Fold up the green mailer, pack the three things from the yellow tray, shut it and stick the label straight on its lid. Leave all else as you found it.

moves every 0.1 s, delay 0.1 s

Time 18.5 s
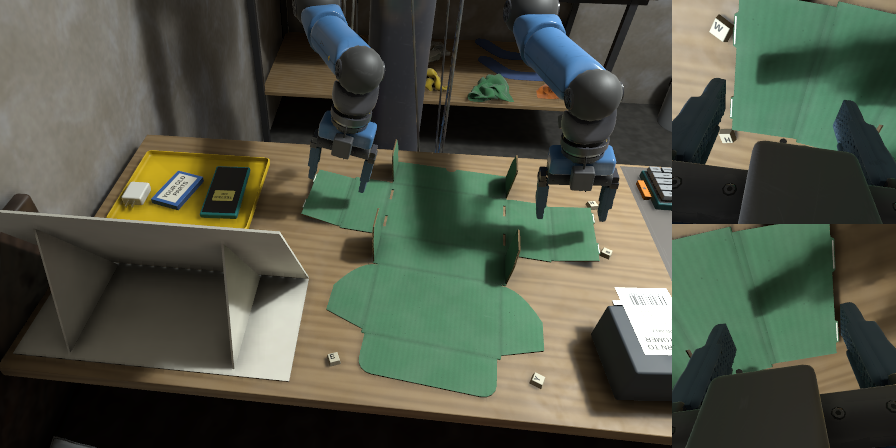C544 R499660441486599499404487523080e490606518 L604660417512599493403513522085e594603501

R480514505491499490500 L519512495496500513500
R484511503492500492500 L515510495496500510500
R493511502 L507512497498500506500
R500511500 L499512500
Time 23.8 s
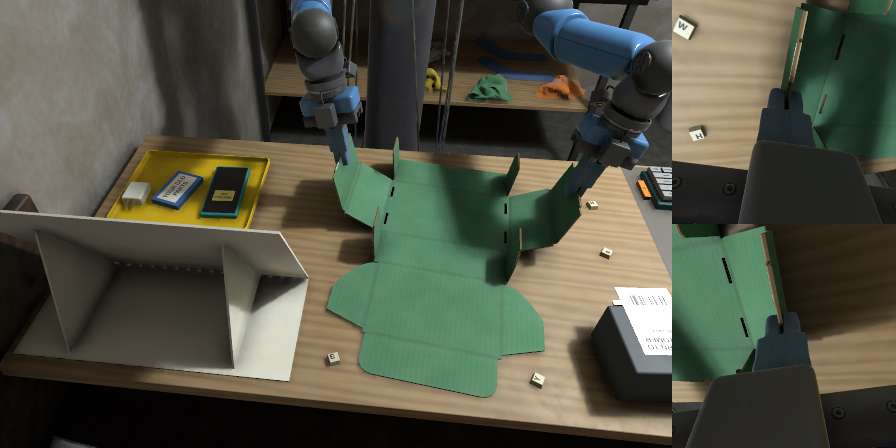C544 R503647440520596481406524522002e486607529 L600648417473596492406476522002e599602499

hold
hold
R498501501499500497538 L503501499500500503538
R496502501498500495500 L505502499501500506500
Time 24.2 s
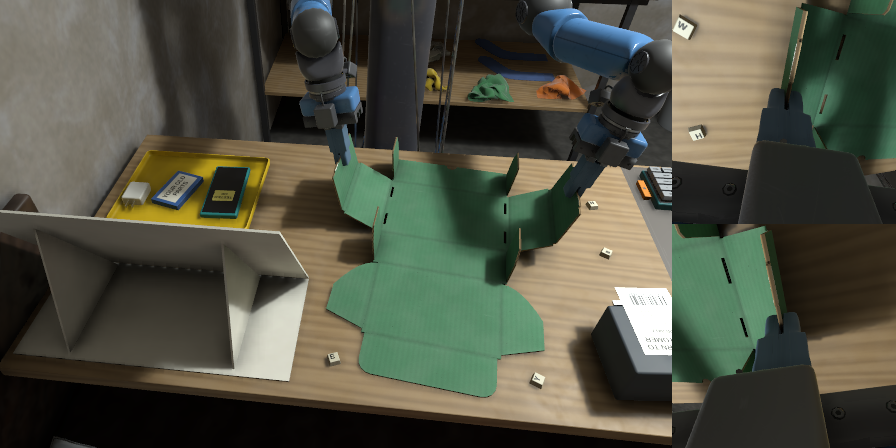C544 R503647440521596481406525522002e485607530 L600647417473596492406475522002e600602499

R495502502499500495500 L505501499501500506500
R496499501499500496500 L504499500
R494494502500500501500 L505495499500500499500
R494488504501500507500 L506489497498500494500
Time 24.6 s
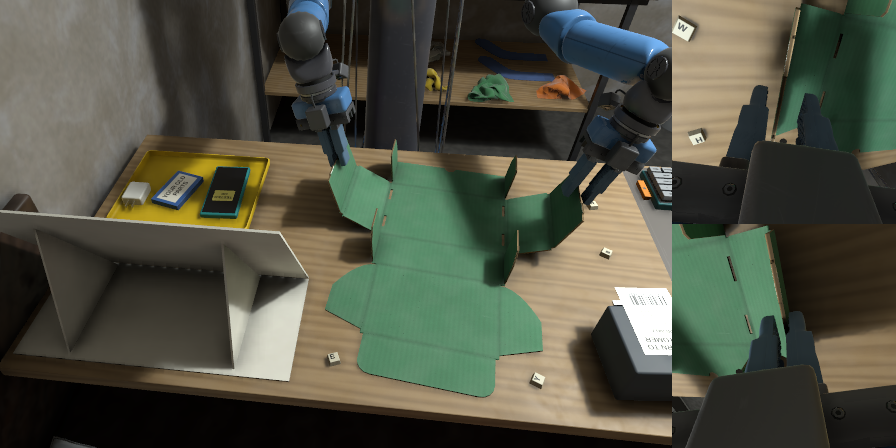C544 R501648440527594480407531521024e485607531 L602648417467594493407469522040e601601498

R502483507499501512500 L501484494495499490500
R513481511497502515500 L492482491492499488500
R527486520494502515500 L477485486492499490500
R537492526491501512500 L465491482493499492500
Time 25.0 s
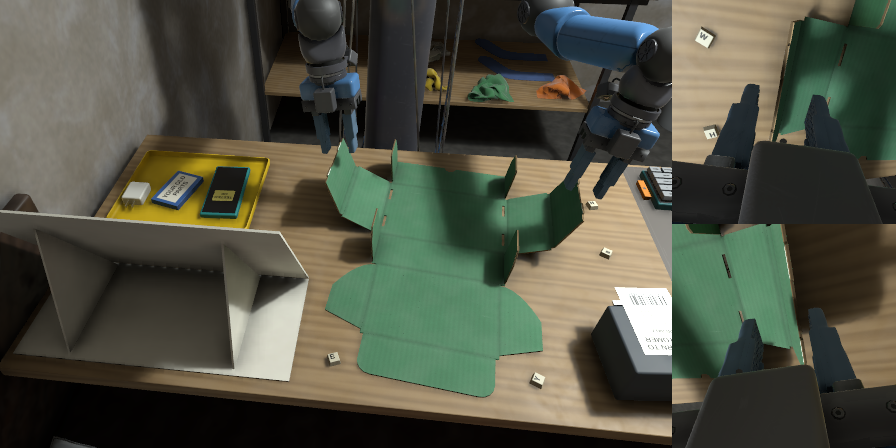C544 R503641443512597478404517522040e486607533 L602642414479597486404483523040e599602499

R539498533491501509500 L461498477499500492500
R538502537491501507500 L461503472505500493500
R536505538492500506500 L462507469509500493500
R534508536493500505500 L465510470510501493500
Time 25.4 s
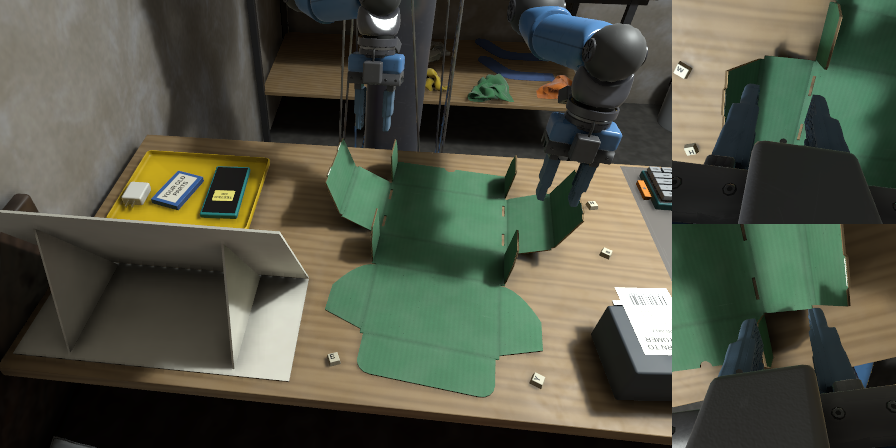C544 R521640460495593463403504523040e478606544 L584641402492599486403495522040e590596486

R529514529494500504500 L471515475509501495500
R523520519495500503500 L478519481507500496500
R513521507 L488519490504500498500
R504517498 L496516498
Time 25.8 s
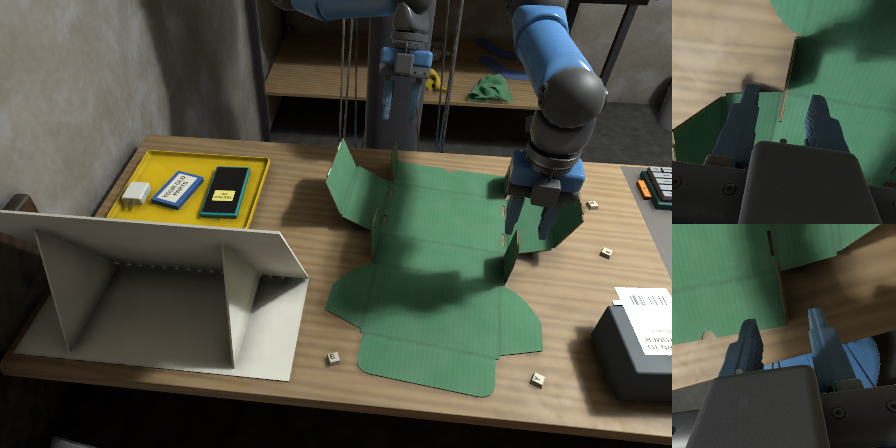C544 R531645470489588455403500523040e474606543 L573647393500600499403500523040e585587473

R500510497 L501510501
L501503500
R500500500500500500500
R499500500
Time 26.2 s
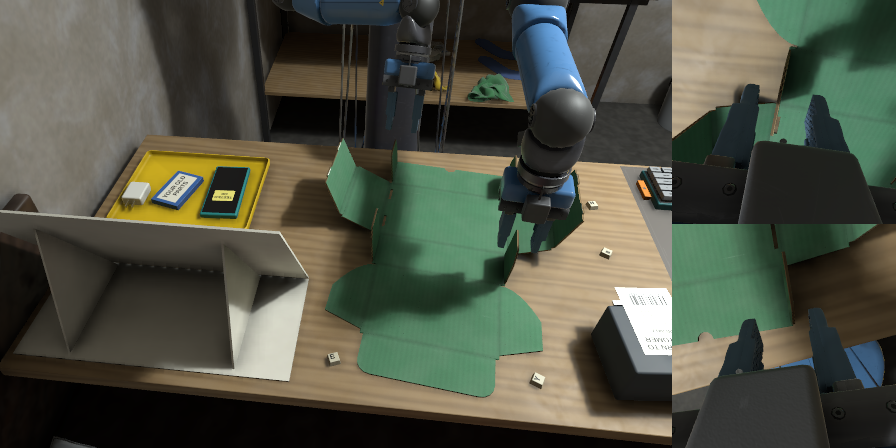C544 R532650469489588455403500523040e474606543 L572652392500600500403500523040e584585471

R499501500 L500501500
R498506497 L499505500
R497512494 L498509500
R496515492 L498512500
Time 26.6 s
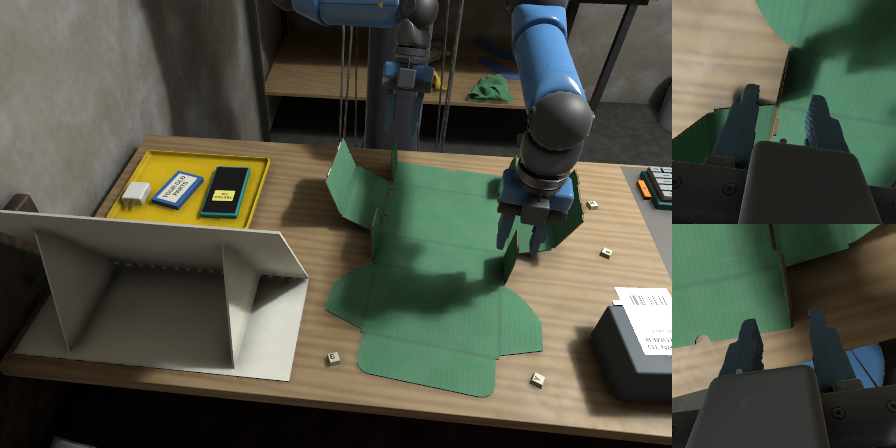C544 R532653468489588455403500523040e475606543 L572654392500600500403500523040e584585470

R497516492 L499514501
R498514493 L500512501
R499511494 L500509500
R499506497 L500505500
